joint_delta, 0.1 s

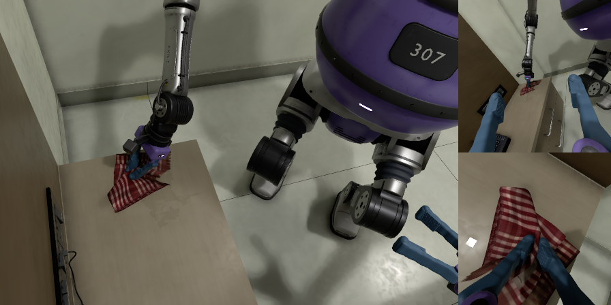R joints 11 51 -56 77 9 -40 -94, 416 -469 419, 44 -26 -86, -49 -87 1, 3. L joints 25 26 -33 77 118 -88 71, 421 95 704, -34 -93 -12, -89 36 -28, 100. Torso joints 90. Camera 803 -148 1209, -58 -14 -80, -42 89 15

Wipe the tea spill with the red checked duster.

R542465485460517508461498 L501500500500500500501500
